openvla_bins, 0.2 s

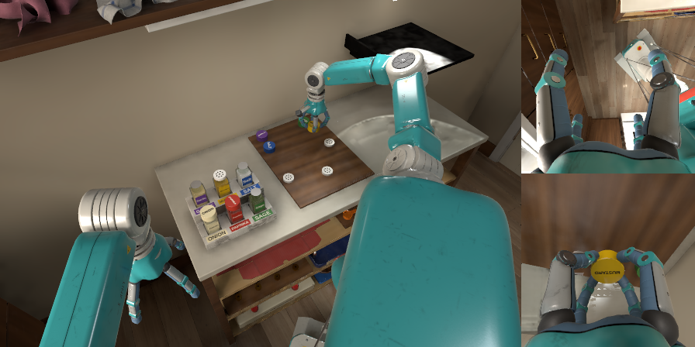R 200 -183 1243, 5 66 75, 2 -75 66, 40, tips 0 -26 122, 25 0 122, 0 27 122, -28 0 122. L -185 194 603, 5 66 75, 36 -71 60, 126, tips 0 73 123, 73 0 123, 0 -73 123, -73 0 123. Base. Camera 1659, -5 -66 -75

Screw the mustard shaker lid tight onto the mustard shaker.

97 139 97 126 100 96 50 128 128 128 128 128 128 128 128 128 128 128 128 128 128 128 128 128 128 255 128 128 128 128 128 128 128 128 128 128 128 128 128 128 128
